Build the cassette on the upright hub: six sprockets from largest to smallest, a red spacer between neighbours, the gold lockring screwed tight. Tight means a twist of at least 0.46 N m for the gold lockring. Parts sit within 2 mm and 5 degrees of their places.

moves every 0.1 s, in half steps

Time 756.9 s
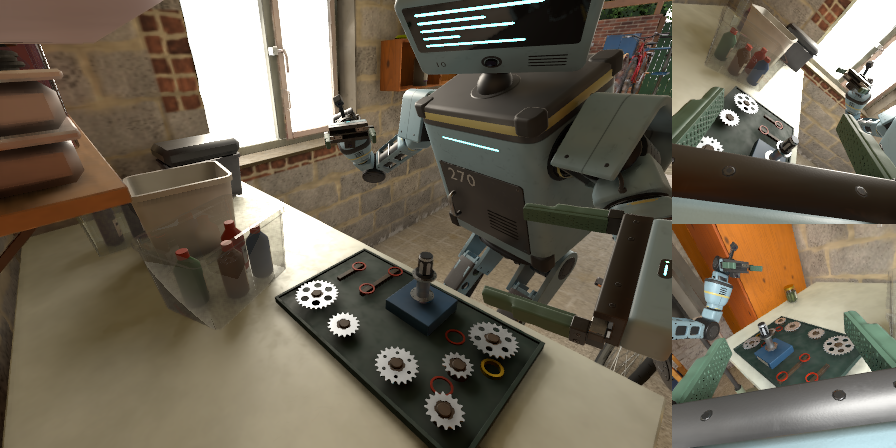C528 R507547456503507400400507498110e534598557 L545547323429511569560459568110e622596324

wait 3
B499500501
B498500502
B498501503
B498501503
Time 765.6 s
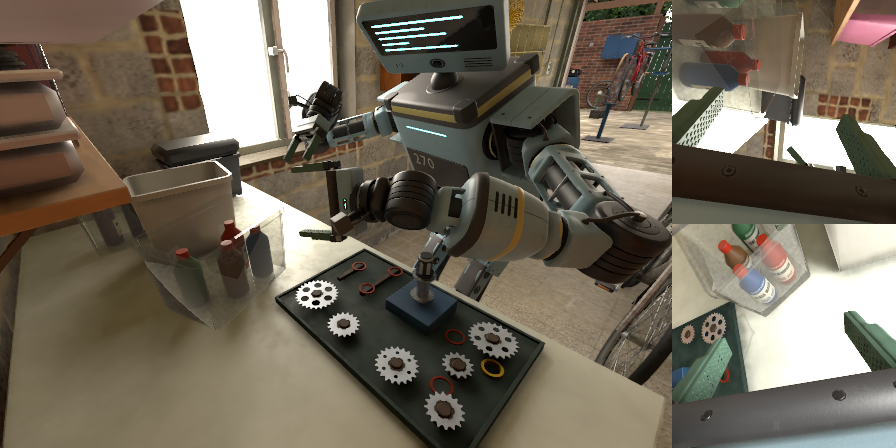C528 R467560466452569446443523579110e477567558 L480560386416525548493407536110e601565352

R492512499512514506500 L486560508400512480500
R491512501512512506500 L484550492399506475500
R491510501510512508500e495474489 L484530477402496469500
R492510503511512509500e492464496 L488512472407484465500
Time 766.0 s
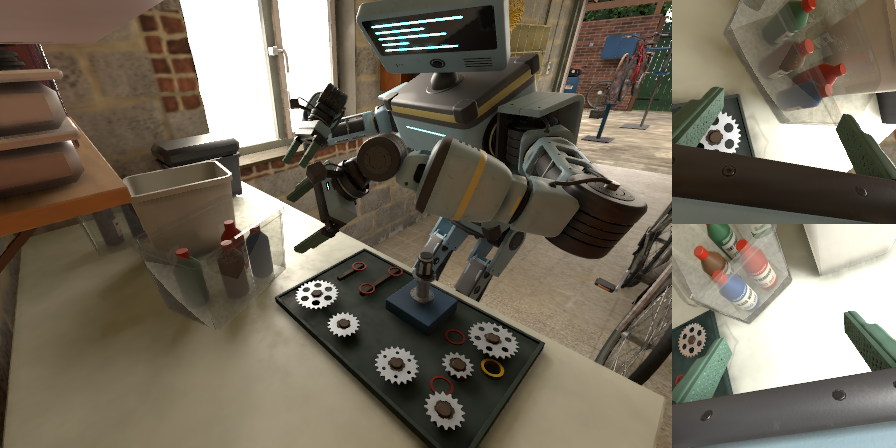C528 R465563466444571457451513586110e476563554 L476569384427567514479459589110e589554352

R493510505511510509500e494466495 L493492476425472470500
R493510505511508509500e496474491 L498486487445464478500
R494506502511506509500e496476488 L503486493465468488500
R497504502510506508500 L505492497481478494500
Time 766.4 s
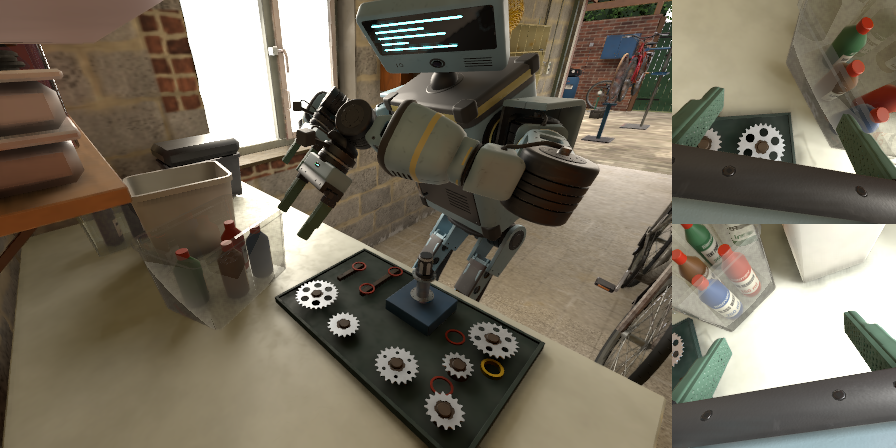C528 R464565467436570467456502590110e475557552 L476566381439574471455498589110e574543358

L503498498490488497500
Re500492500
hold
hold
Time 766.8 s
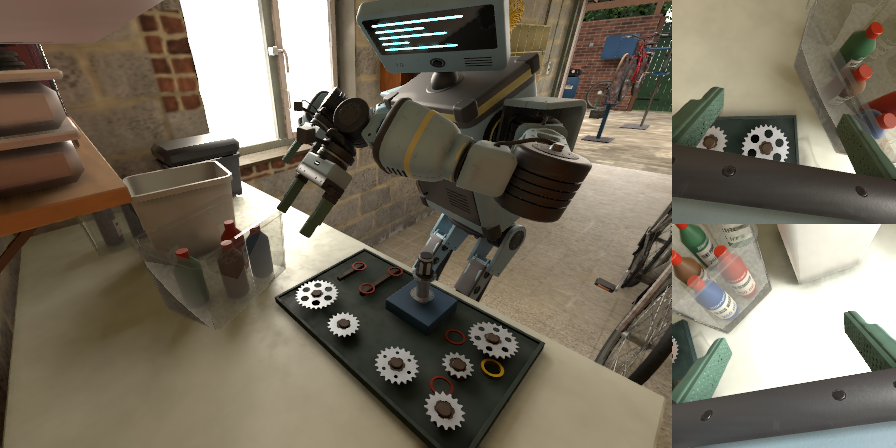C528 R464565467435570469456500590110e475555551 L477566380441574467452501587110e572542359

hold
hold
B500500503
B500500513
B500500526
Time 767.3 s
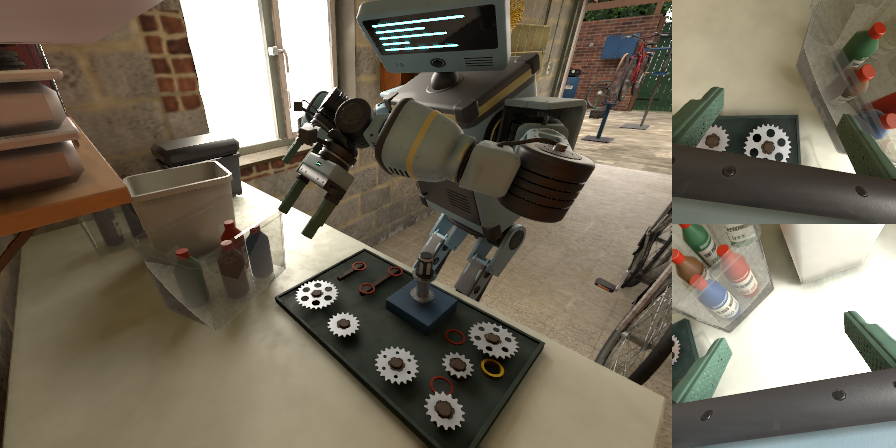C528 R464565466436570468456500590110e474555550 L477566380442574467451501587110e574542358

B500500539
B500500551
B500499560
B501499567
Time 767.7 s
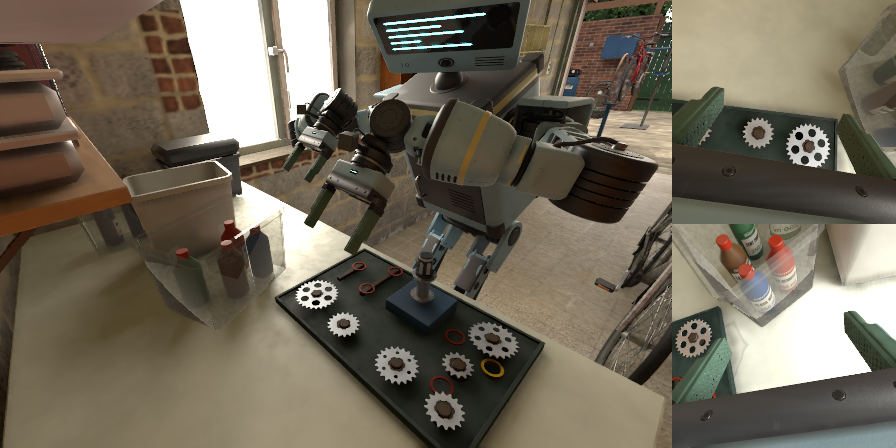C528 R471565445442570458442500582110e467555530 L497566362447574458438500578110e595542356

B501499571
B500499573
B500499570
B500499566
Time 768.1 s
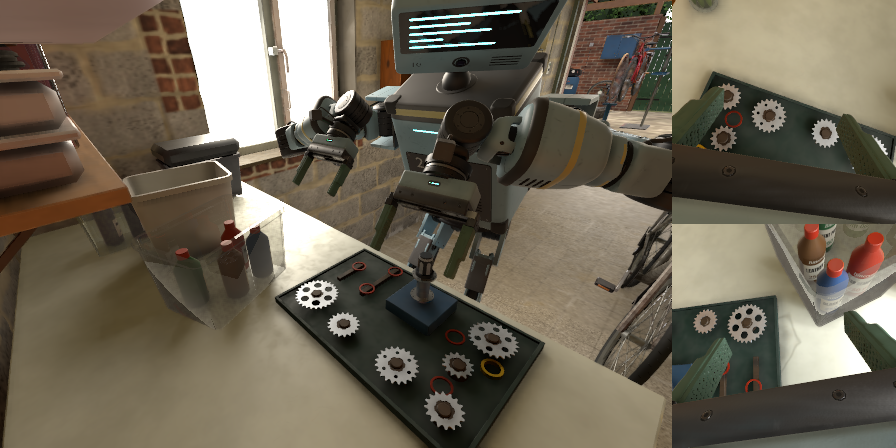C528 R482565422451570448427500569110e462555501 L525566345457574449424500565110e626542359

B500500559
B501500550
B501499538
B500499526
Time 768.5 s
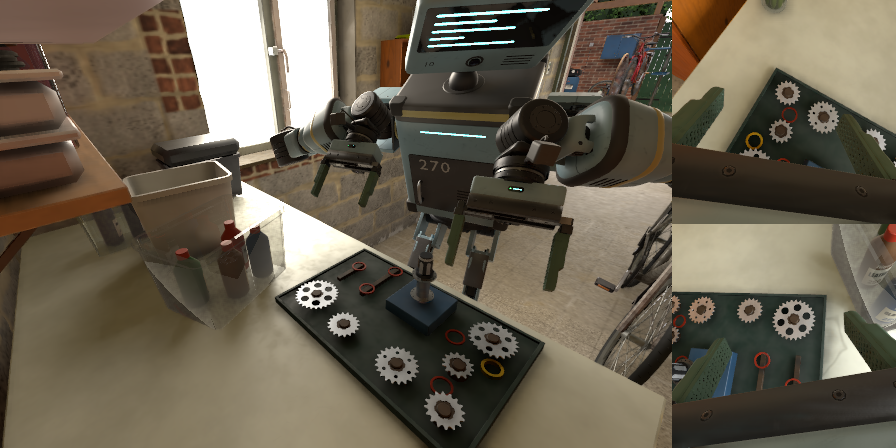C528 R497564403461570440417500555110e463555479 L552566335466574442414500551110e646542365

B500500513
hold
hold
hold
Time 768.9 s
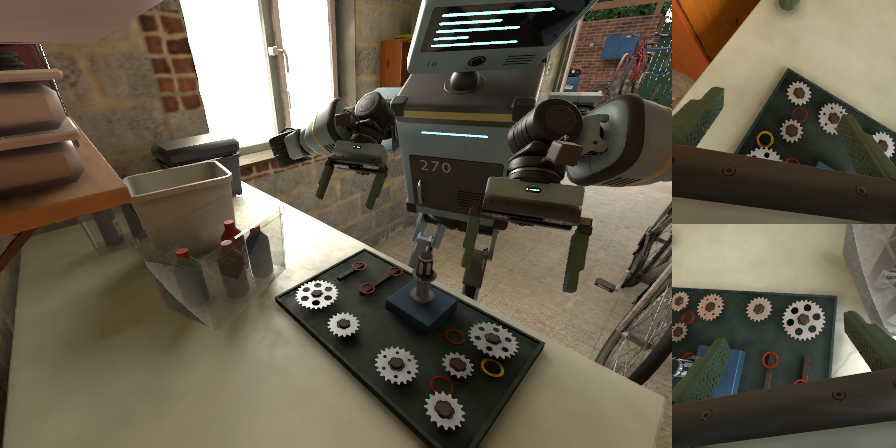C528 R500564400463570439415500552110e463555476 L557566333468574441412500548110e649542366

hold
R500500500
hold
hold
R498490498
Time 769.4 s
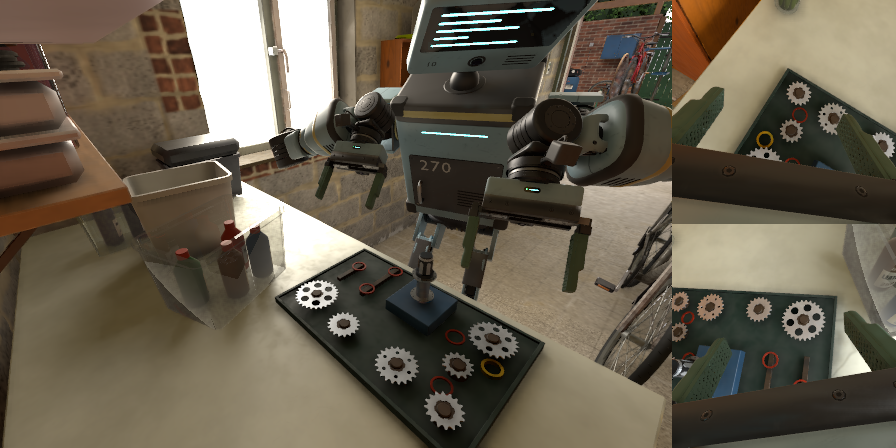C528 R500565400463570439415500552110e463555476 L557566333468574441412500548110e649542367

R494486494500502500500e498476500
R483512485504506498500e494478504
R473548475506510496500e498504504
R467574469508512494500
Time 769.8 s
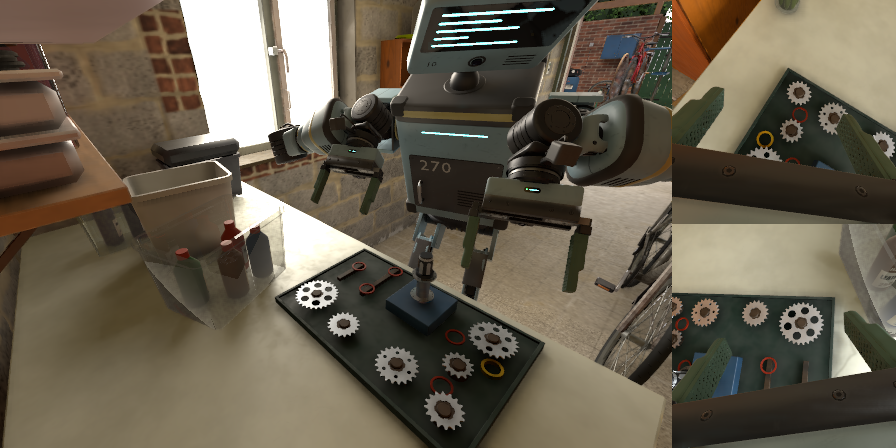C528 R496568396461572442417501556110e463553477 L557566333468574441412500548110e649542367

R465582468508514494500
R465588468508516494500
R465584468508516494500
R465588468508514494500
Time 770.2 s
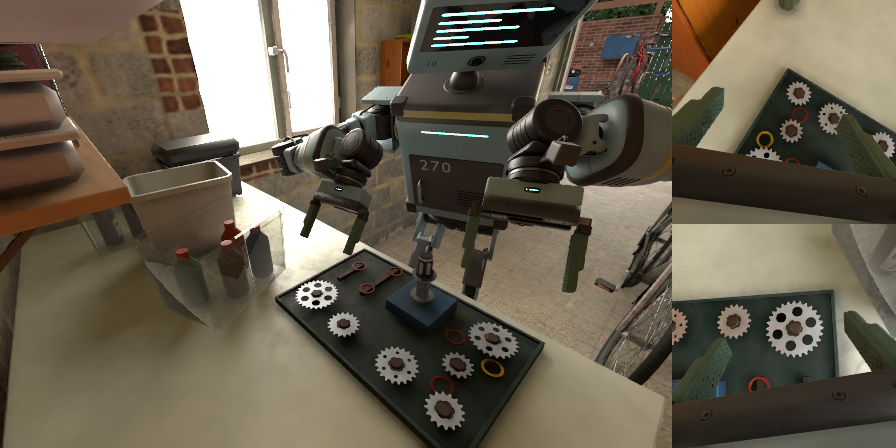C528 R488586389459577451424501565110e465562475 L557566333468574441412500548110e649542367

R469586469508514494500
R477570479506512496500
R485556489506508496500
R494540494504506498500
